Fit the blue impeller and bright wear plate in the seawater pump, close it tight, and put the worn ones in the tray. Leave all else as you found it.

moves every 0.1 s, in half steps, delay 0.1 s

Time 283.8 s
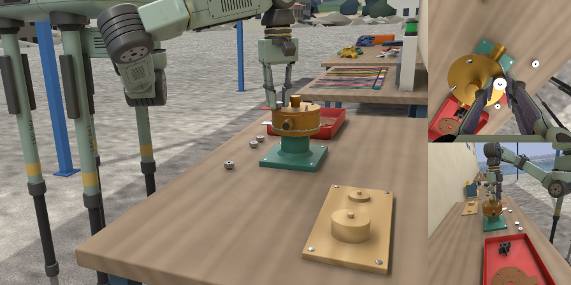C516 R536541496500600500401500485023e453498462

R498500500500530500500e495492503
R498500500500530500500e500504498
R498500500500524500500e505512495
R498500500500516500500
R498500500500512500500e503508496
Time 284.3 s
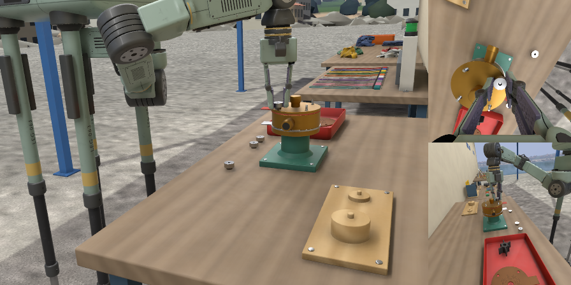C516 R536541496500600500401500510023e453498462

R498500500500512500500
R498500500500512500500
R498500500500512500500
R498500500500512500500
R498500500500512502500
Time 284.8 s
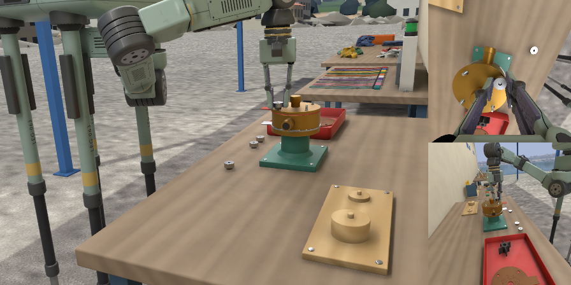C516 R536541496501600500402501520023e454499462

R498500500500512502500
R498500500500512500500
R498500500500512500500
R498500500500512500500
R498500500500520500500
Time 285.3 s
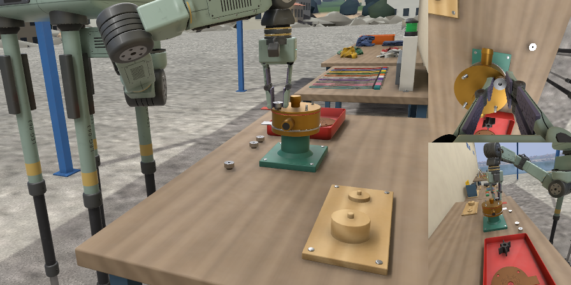C516 R535541496500600500404500530023e453497463

R498500502500528500500
R498500502500532502500e497488506
R498500502500532502500e504504499
R500500502500532500500e507516493
R500500502500532500500
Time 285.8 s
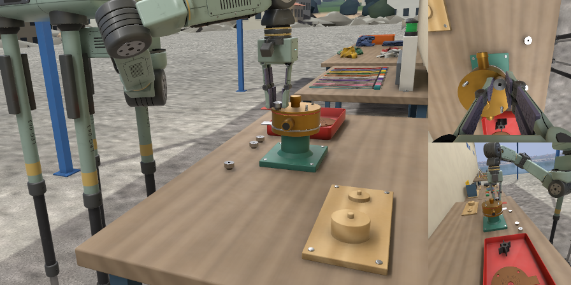C516 R535541496500600499414500551023e452495464

R500500502500522500500
R500500500500496500500
hold
hold
hold
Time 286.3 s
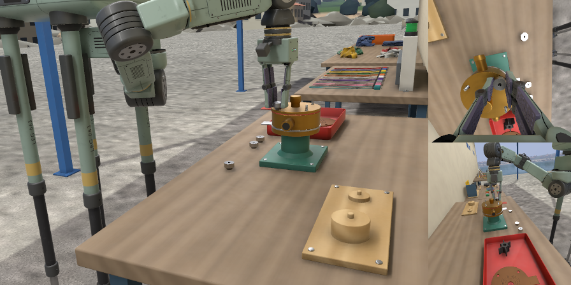C516 R535541496500600499420500559023e453496463

hold
R500500500500498500510
hold
hold
hold
hold
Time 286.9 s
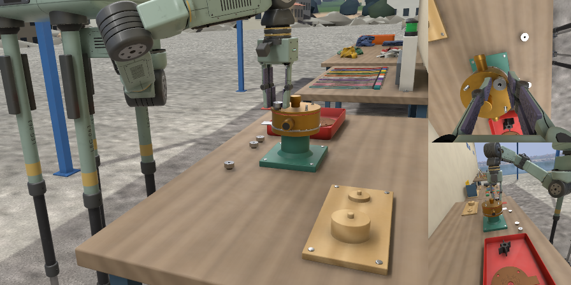C516 R535541496500600499419500559033e453496463

hold
R500498500
R500484500
R500466502500496500500
R499454510500470500500
R497452520500440500500
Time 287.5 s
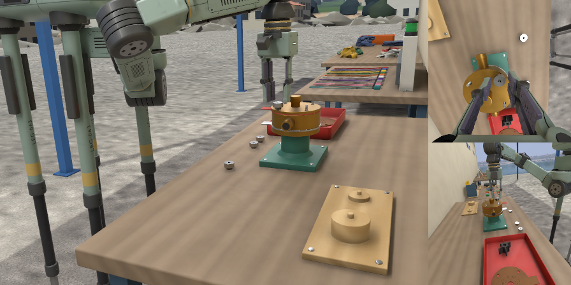C516 R535536496500600499417500556033e453495464

R497468538500420502500e533520493
R494484556500410502500e544530490
R493504564500408502500
R491514565500406500500
R491524563502408500500e530514500
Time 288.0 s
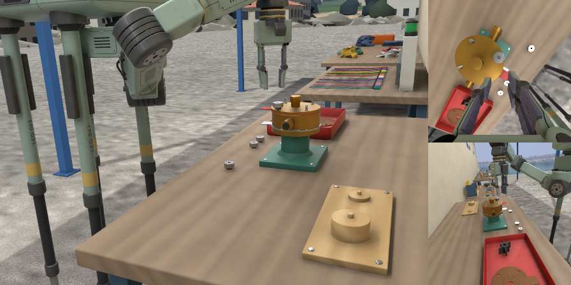C516 R534531509500600499402500482033e462500463

R491528561502408502500e532514503
R494532560500406502500e530510502
R494536556502406500500e530514502
R492540553502406500500e534520503
R493542551502408500500e530518502
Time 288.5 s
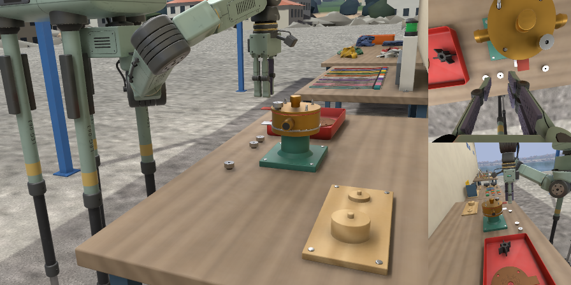C516 R531540525500600499450499413033e470504463

R495546548500408500500e538526503
R494548546500408500500e532518505
R494554542502406500500e532524505
R495554536502408500500e526526502
R497560532502406500500e524526501
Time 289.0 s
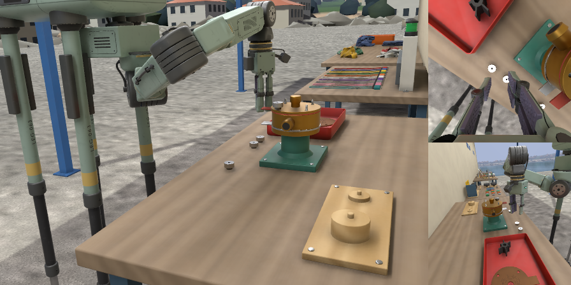C516 R530553537500600500533500405033e479509464

R496560526500408500500
R498554516500418500500
R499544508500436500500
R499526504502462500500
R500508500500486500500
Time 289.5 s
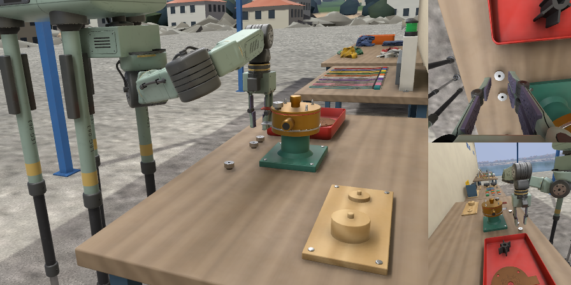C516 R529567542500600500587500450033e486520464

R500500498500498500500
R500500500
R500502500
R500516500
R500534500
R500540500
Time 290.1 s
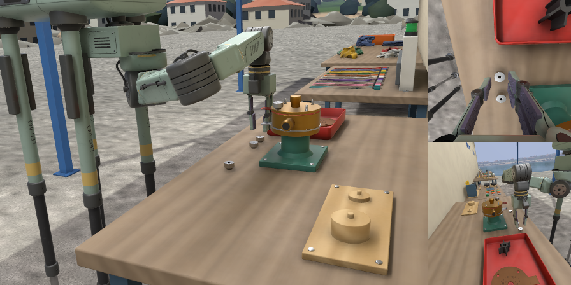C516 R529569542500600500588500452033e486522464

R500536500
R500520500
R500506500
hold
hold
R500500500500502500485
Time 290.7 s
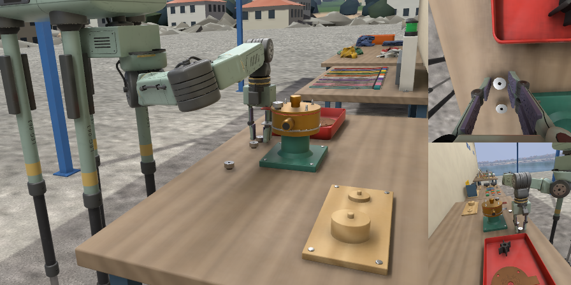C516 R529576542500600500588500452033e486525463

hold
hold
hold
hold
hold
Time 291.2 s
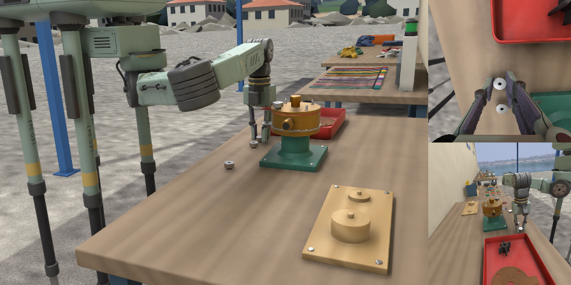C516 R529576542500600500587500452024e486525463

R500498500500498500493
R500478500500486500504
R502454498500472500500
R507426491500448500500e491452505
R515406480500426500500e477422507
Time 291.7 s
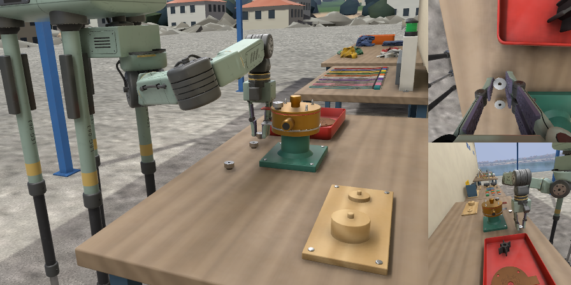C516 R529571542500600500592500461023e486524464

R525400469500416500500e475430507
R532404460500412500500e483452508
R542410449500410500500e483458508
R547418442500410500500e491466509
R552424435500408500500e495470509
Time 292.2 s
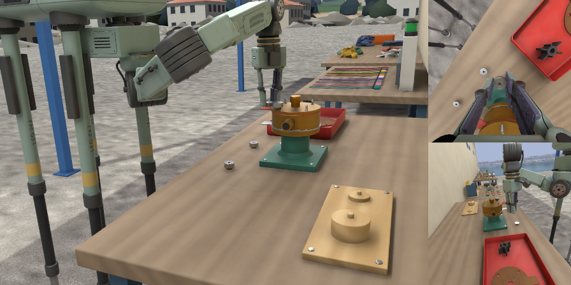C516 R536546533500600501594500534023e481508465

R557436429498410500500e501474510
R562448422498410500500e507482511
R562464422498412498500e507482511
R557490425498420498500e509496505
R547514438498430498500e514518498
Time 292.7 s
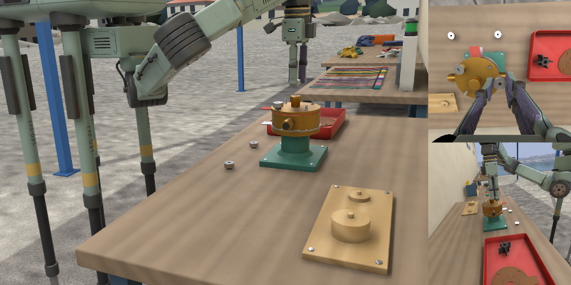C516 R552530514499600501538499592023e481502468

R532532462498448500500e507518495
R517540482498466500500e495506495
R505526495498482498500e490498497
R500512498e494496499
Re498498500
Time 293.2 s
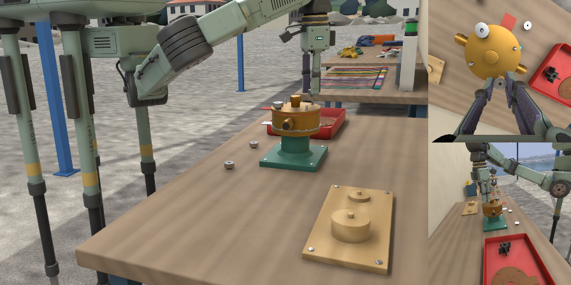C516 R559536505500600500497500600023e482504467

hold
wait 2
R500502502
R500504502
R500508500
R500510498
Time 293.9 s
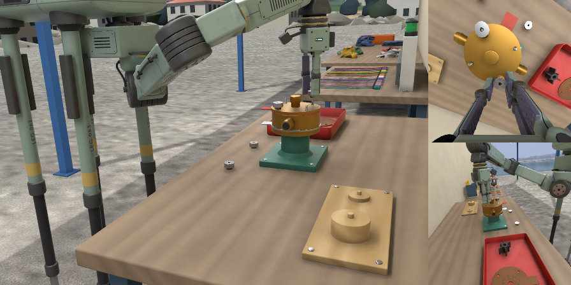C516 R559537505500600500497500600023e482504467

R500510500
R498510500
R498510500
R500510500
R500510500
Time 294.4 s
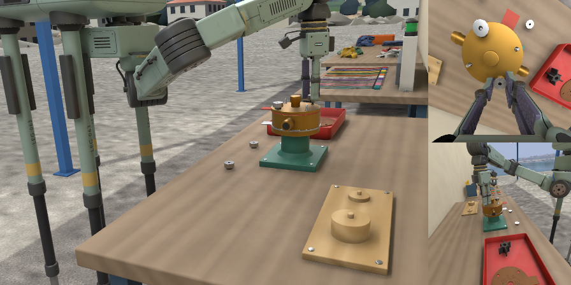C516 R559539505500600500497500600023e481506466

hold
R500500500
hold
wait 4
R500500500500512502500
R500500500500528502500
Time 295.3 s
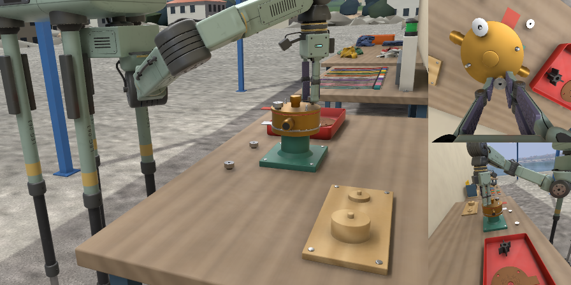C516 R559540505500600500497500600023e481506466

R500500500500564500500
R500500500500600500500
R500500500500616500500
R500500500500618500500
R500500500500622500500e491480507
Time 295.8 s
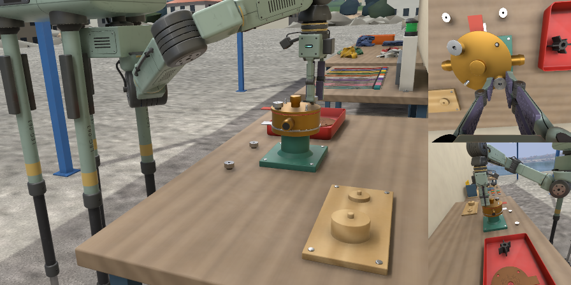C516 R559540505500600500559500581023e479500468

R500500498500622500500e496492501
R500500498500620500500e498500500
R500500498500622500500e498496502
R500500498500620500500e498498500
R500500498498622500500e500502498
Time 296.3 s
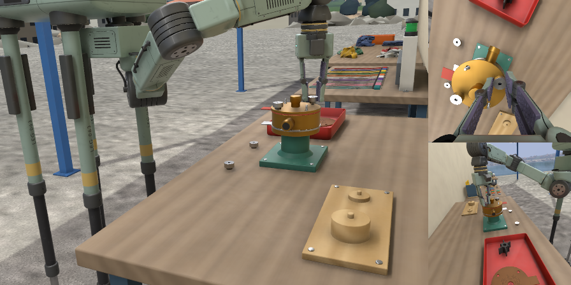C516 R559540505500600501599500484023e478497469

R500500498500620500500e500500500
R500500498500620500500e500504498
R498500498498622500500e498496502
R498500498500622502500e500500500
R498500498500620502500e500498502
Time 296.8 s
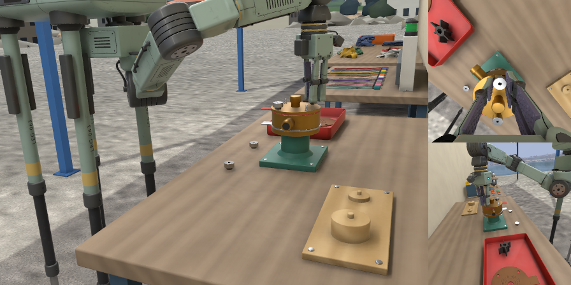C516 R559540505501600500528500404023e478497469

R498500498500620502500e502502500
R498500498500622500500e502504498
R498500498500620502500e502502498
R498500498500622502500e500498500
R498500500500622502500e498496502
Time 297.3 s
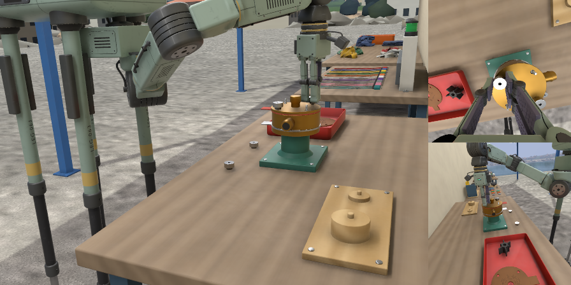C516 R559540505500600500428500431023e478498469

R498500500500622502500e502504500
R498500500500622502500e500498502
R498500500500622502500e493484505
R498500500500612500500e498494502
R498500500500572502500
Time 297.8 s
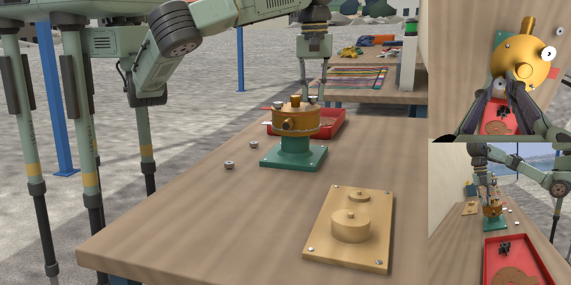C516 R559540505500600500406500535023e477496469

hold
R498500500500504500500
hold
hold
R500500500500500500500
hold
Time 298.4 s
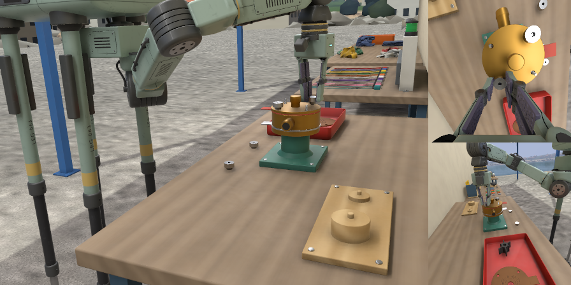C516 R559540505500600500422500563023e477496469

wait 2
R500500500500488500510
R498500500500470500500
R498500500500434500500
R500500500500398500500
R500502498498384500500
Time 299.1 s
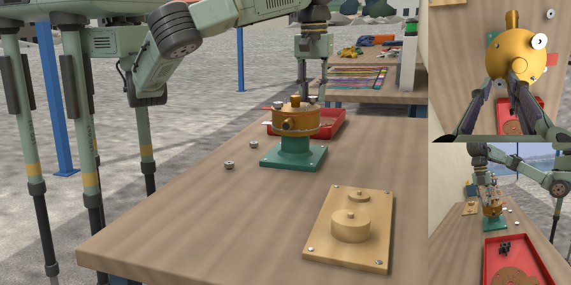C516 R559540505500600501409500541034e478498468

R498502498500380500500
R500500500500378500500
R502500500500376500500e508516497
R502500500500378500500e504508499
R498500500500378500500e500494502
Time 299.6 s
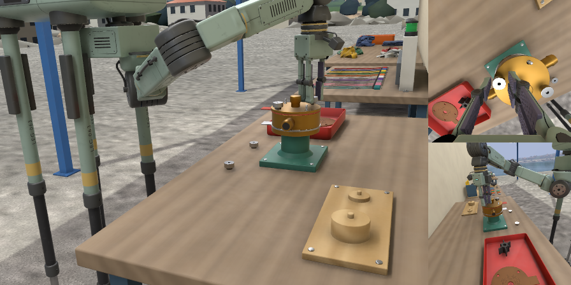C516 R559540505500600500422500438033e481506466

R500500500500378500500
R500500500500380500500e498498500
R500500500500376500500
R498500500500376500500e496492501
R500502500500378500500
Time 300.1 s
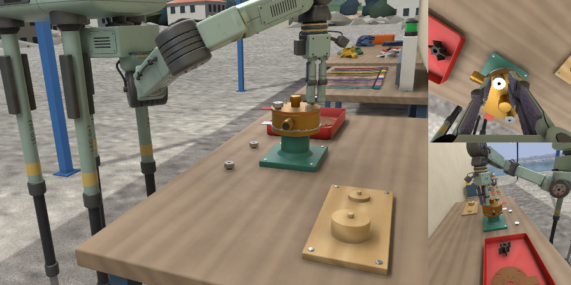C516 R559540505500600500521500402033e482507466

R500500500500378500500e496492501
R500500500500380500500
R500498500500380500500e498498500
R500500500500376500500e500500500
R500500500500380500500e498494502
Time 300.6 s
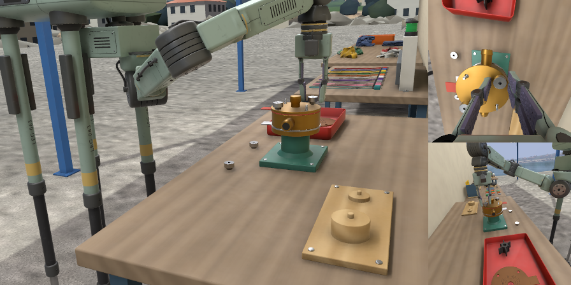C516 R559540505500600500597500477033e482506466

R500500500500378500500e500500500
R500500500500380500500e498494502
R500500500500376500500e500500500
R500500500500376500500e504508499
R500500500500380500500e502502500
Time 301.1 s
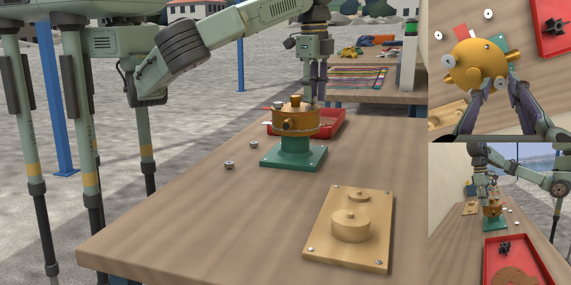C516 R559540505500600500563500578033e481506466

R500500500500386500500
R500500500500428500500
hold
hold
hold
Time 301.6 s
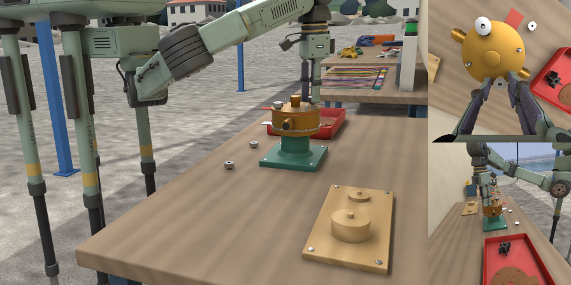C516 R559540505500600500492500600033e483508466

R500500500500512500487
R500500500500528500500
R500500500500564500500e487474504
R500500500500600500500
R500500498500618500500
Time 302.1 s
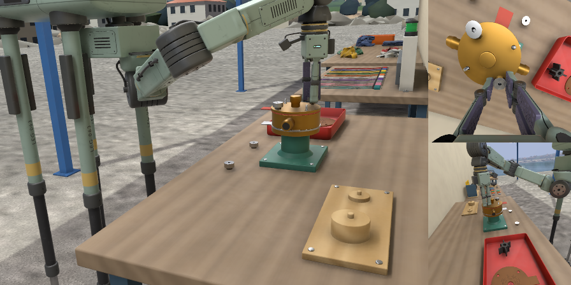C516 R559540505500600500516500599024e481506466

R500500498500622500500
R500500498500622500495
R500500498500620500500e493482507
R498500498500622500500e498496502
R498500498500624500500e500500500
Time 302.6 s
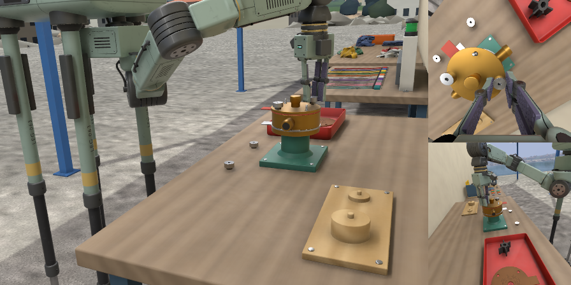C516 R559540505500600500595500531024e478497469

R498500498500624502500e502504498
R498500498500622502500e502500500
R498500498500622502500e502504498
R498500498500622500500e500494502
R498500498500622500500e500500500
